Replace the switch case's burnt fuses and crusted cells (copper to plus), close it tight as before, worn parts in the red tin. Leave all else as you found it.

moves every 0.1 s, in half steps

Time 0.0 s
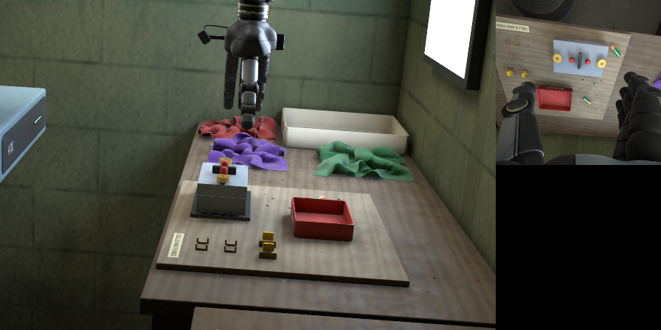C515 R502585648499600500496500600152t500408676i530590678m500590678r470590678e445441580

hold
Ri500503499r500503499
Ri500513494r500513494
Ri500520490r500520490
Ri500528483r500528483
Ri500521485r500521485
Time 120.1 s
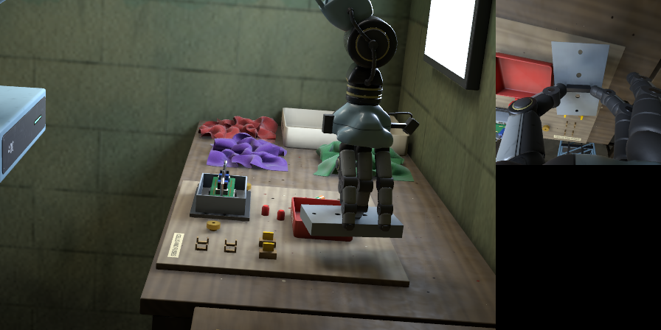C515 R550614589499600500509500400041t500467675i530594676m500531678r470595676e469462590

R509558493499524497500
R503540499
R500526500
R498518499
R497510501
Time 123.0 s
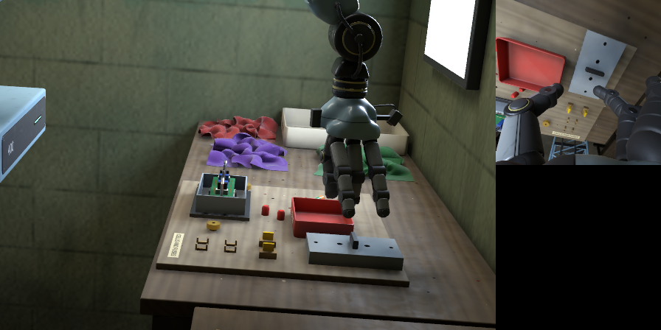C515 R543609599501600499528499404054t500461675i530620660m500538678r470621660e462456593

R427476589498448499500i500504497
R424484592497448501500
R424492594497448501500
R424496594500448500500
R424498592500448500500
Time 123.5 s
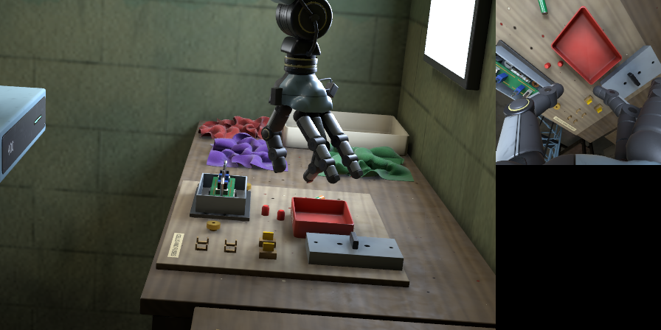C515 R524605623502600498569497428054t500461675i530624657m500538678r470624657e449449598

R424498592498450499500
R424500594498450499500
R424502592500448500500
R427504590500448500500
R427510590500448500500e484500522
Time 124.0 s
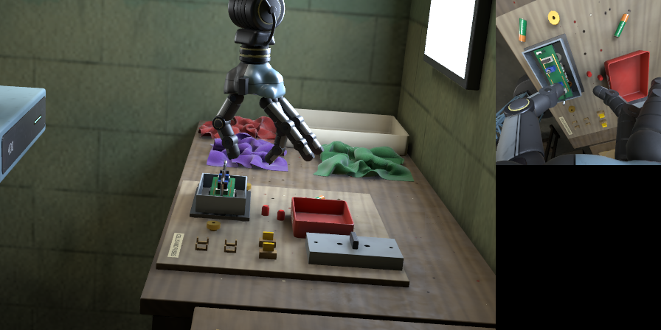C515 R505605646504600498594495467054t500461675i530624657m500538678r470624657e441447605

R435522581501454498500e494508523
R452532557501462498500
R471532532500474500500
R488524515502486501500
R497514503502494501500
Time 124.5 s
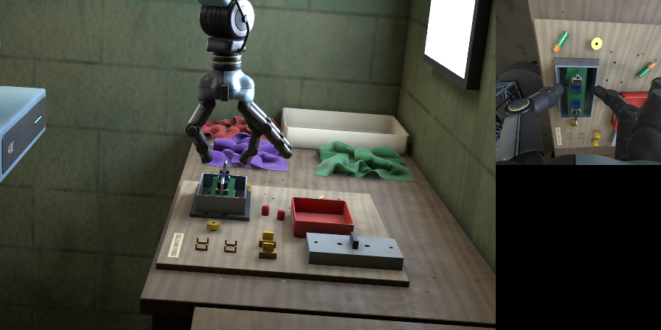C515 R494612660505600499600494496054t500461675i530624657m500538678r470624657e441450611

hold
hold
R500500500
R500500500
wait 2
R500520500t500503500m500497500
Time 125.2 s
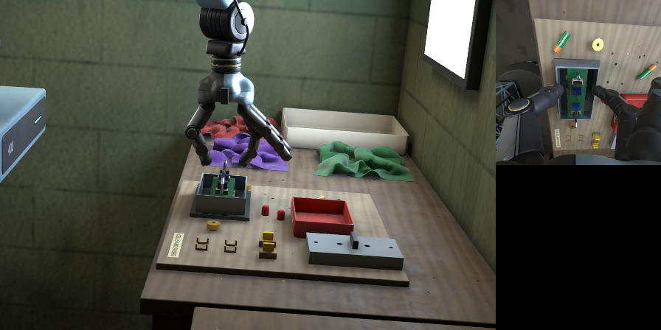C515 R493613660505600500600495497054t500461675i530624657m500538678r470624657e441450611

R501540503t500506500m500493500
R501538503t500509500m500490500
R500520500t500503500m500497500
R499504497t500506499i500498502m500491498r500498502
Rt500500501i500500499m500499500r500501500
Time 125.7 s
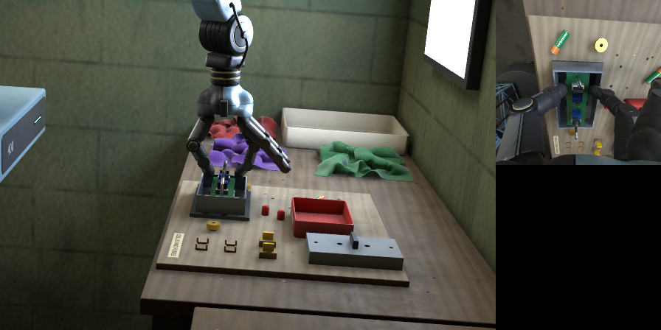C515 R493619660505600500600495497039t500467675i530624657m500529678r470624657e444454614

Rt500504500m500496500
Rt500504501m500498501
Rt500502500m500499500
Rt500509498i500502498m500486496r500498501
Rt500501500i500505495m500499500r500501499
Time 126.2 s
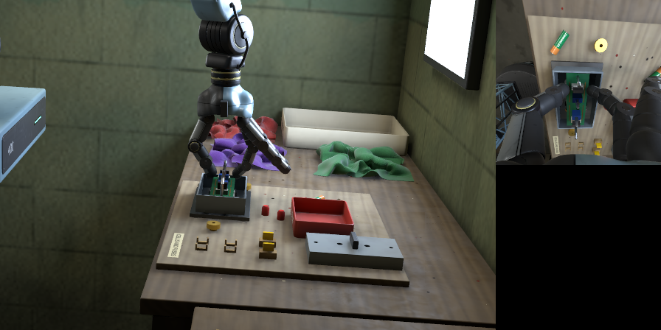C515 R494619660505600500600495497028t500472676i530619662m500523677r470623659e444454614

Rt500504500m500498501
Rt500505501m500498502
Rt500509501m500492501
Rt500509500m500495500
Rt500501500
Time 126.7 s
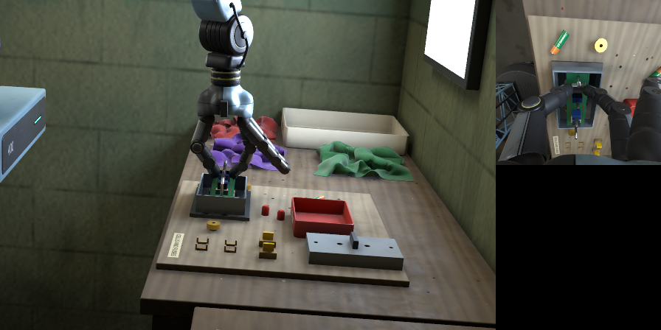C515 R494619660505600500600495497016t500479676i530619662m500518679r470623659e444454614

Rt500504498i500504497m500491496r500500499
Rt500507496i500499500m500484493r500496503
Rt500510496i500495504m500483493r500493506
R500496500t500511496i500492506r500493505
R500492500i500492506r500495504
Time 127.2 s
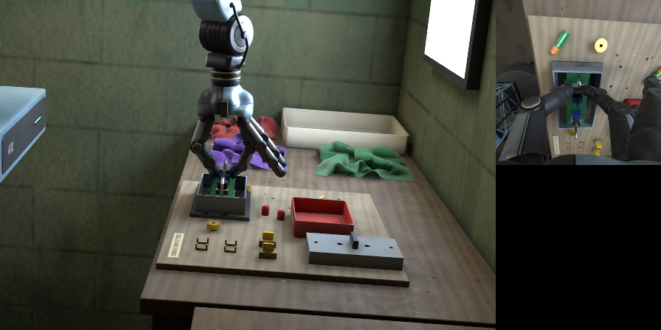C515 R494619660505600500600495497014t500480676i530616665m500517678r470614666e444453614

R500486500i500492505r500495503
R500482500i500492505r500494504
R500478500i500492505
R501472498i500492505r500494503
R506460496500492500500
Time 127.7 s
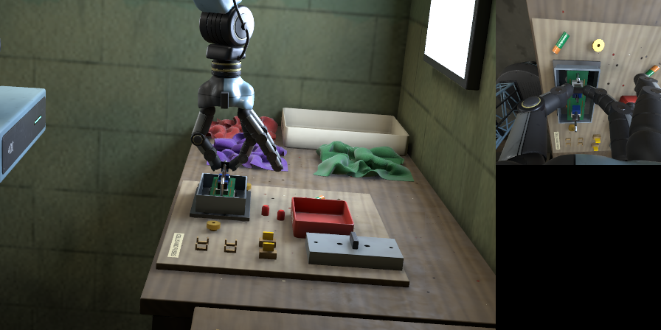C515 R494614660505600500600495497014t500480676i530603673m500517678r470605672e442451612

R515448488500482500500
R542448473500472500500r500495503
R567460456498468499500i500499500r500494503
R585478448500466500500
R590492445500466500500
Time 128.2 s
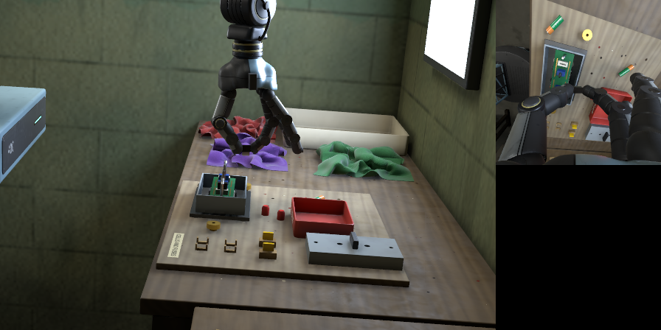C515 R506604653506600501598494521014t500480676i530599675m500517678r470597675e445447600

R591500442501466498500i500497501r500498501
R591502444501464498500
R589506443501464498500i500496501r500498501
R589514443501466498500
R585528448501466498500
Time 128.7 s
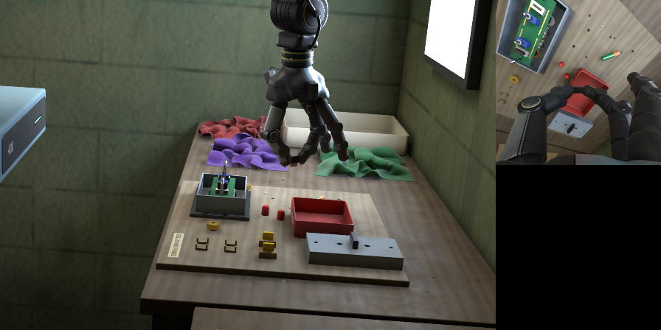C515 R529605638505600504586494550014t500480676i530595676m500517678r470595676e460453587

R577540453501468498500
R555550467501472498500
R531550479499478497500
R512536491499486497500
R503520497500494500500
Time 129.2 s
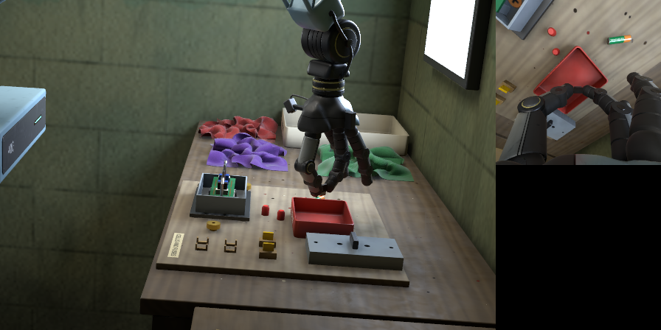C515 R541616630505600505573493569014t500480676i530594676m500517678r470595677e472463582

R501506498500498500500
hold
R499500502
hold
hold
hold
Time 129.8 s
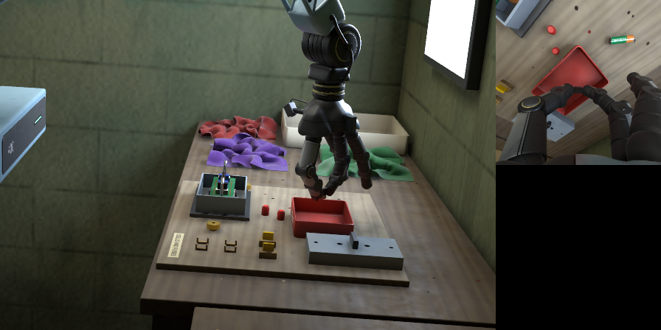C515 R542617630505600505572493569014t500480676i530594676m500517678r470595677e473463582

R497516501
R497532501
R497542501
R499538502
R499530502
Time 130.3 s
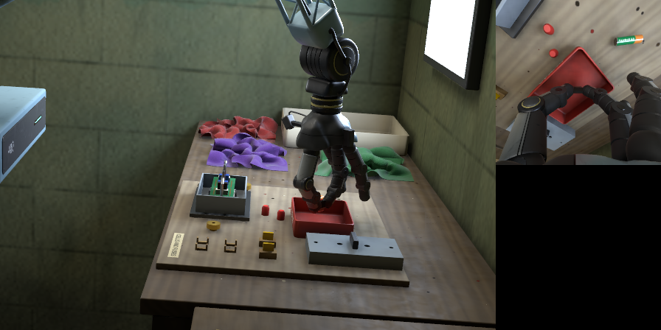C515 R541624631505600505572493569014t500480676i530594676m500517678r470595677e476467584

R499522502
R500514500
R501506498
R501504498
hold
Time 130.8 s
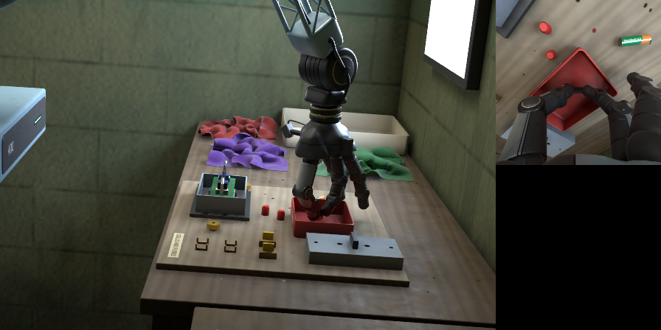C515 R541628631505600505572493569014t500480676i530594676m500517678r470595677e478469585

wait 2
Rt500505498m500492497
Rt500501500m500499500
Rt500499500m500501500
Rt500499500
Rt500499500m500500499
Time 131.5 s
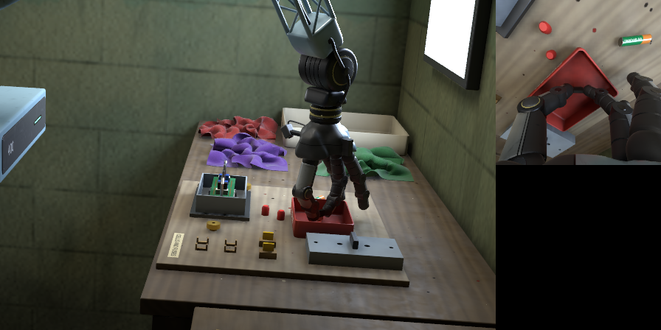C515 R541628631505600505572493569017t500478676i530594676m500519678r470595677e478469585

Rt500499500i500502499m500501500r500502499
Rt500495500i500504498m500505500r500504498
Rt500494500i500516492m500507500r500516491
Rt500496500i500520489m500505500r500521487
Ri500516490r500521486
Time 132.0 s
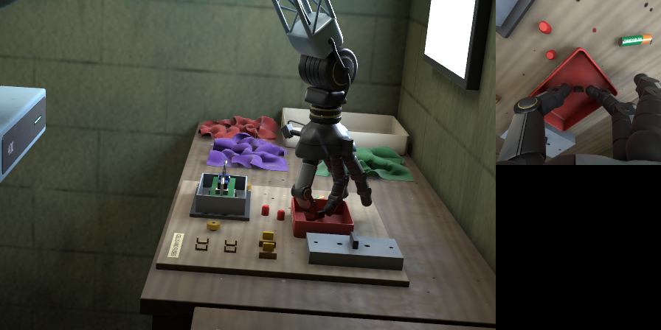C515 R541628631505600505572493569028t500473676i530608669m500525678r470609669e478469585

R500496500i500514490r500514489
R500492500i500510492r500508493
R498488499i500508494r500505496
R498482499
R494472494500508500500
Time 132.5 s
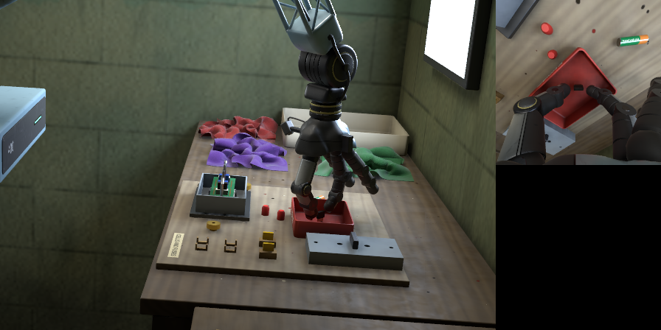C515 R541626631505600505572493569029t500473676i530624657m500525678r470625657e477468584

R487458483500520500500
R470458459500532500500
R452464434500542500500
R439480416501548503500
R435490410499550502500
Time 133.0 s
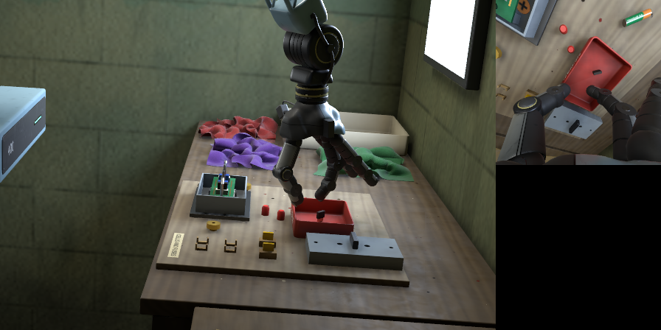C515 R532617618506600503589493545029t500473676i530625657m500525678r470625657e466456581

R435500408499550504500
R434506412499550502500
R442514419499546502500
R454522439499536502500
R471522462499526502500
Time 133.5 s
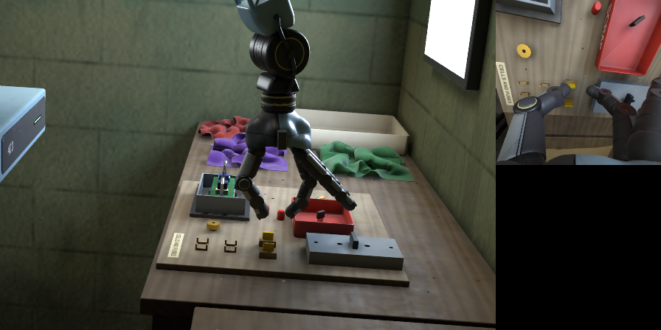C515 R517619597506600501600494505029t500473676i530625657m500525678r470624657e458449578

R486520480499514502500
R496512494499506502500
hold
hold
hold
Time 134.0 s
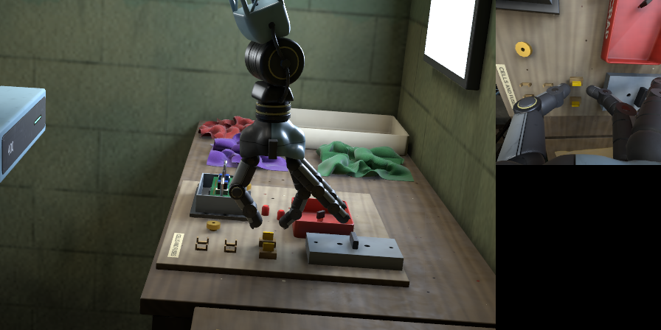C515 R515622595505600500600495498029t500473676i530624657m500525678r470624657e459450579

hold
hold
R498522499
R496540501
R497538501500502500500
R500518500
